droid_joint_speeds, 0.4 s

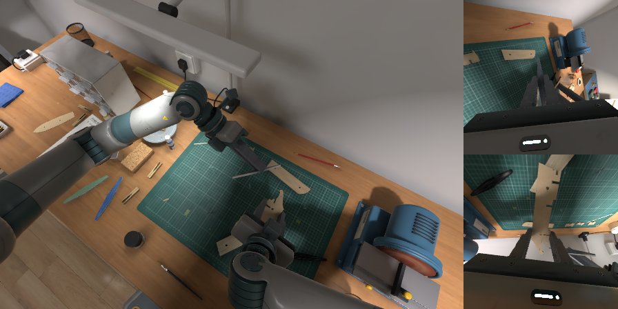R joints 86 18 -111 129 -151 82 -63, 555 25 157, 64 23 -73, -16 97 17, 47. L joints 38 39 -31 111 -102 77 51, 612 132 194, 23 -68 -69, 0 -71 70, 17. Torso joints 730. Base. Camera 385 -7 763, 31 34 -89, 71 -70 -2

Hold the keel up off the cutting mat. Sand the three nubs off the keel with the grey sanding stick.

[0.30, -0.21, -0.36, 0.04, 0.03, -0.15, -0.80, 0.71, 0.03, 0.01, -0.02, -0.04, 0.12, 0.07, -0.17, 1.00, 0.000, 0.000, 0.000, 0.000]
